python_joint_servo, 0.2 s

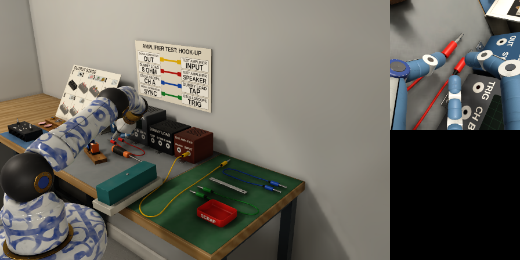R joints -29 70 33 51 17 39 -15, 499 604 55, -11 73 -67, 80 46 37, 29, tips 0 -22 146, 20 11 146, -20 11 147. Torso joints 532. Base. Camera -19 -836 631, 50 79 -35, 84 -54 -1
arm.servo_j([-0.500, 1.226, 0.582, 0.889, 0.294, 0.688, -0.269])
arm.gripper.move(0.029)
arm.move_thumb(0.000, -0.022, 0.146)
arm.move_index(0.020, 0.011, 0.146)
arm.move_middle(-0.020, 0.011, 0.147)
torso.move(0.532)
base.move(0.000, 0.000, 0.000)

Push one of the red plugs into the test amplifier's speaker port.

arm.servo_j([-0.508, 1.254, 0.591, 0.849, 0.288, 0.714, -0.293])
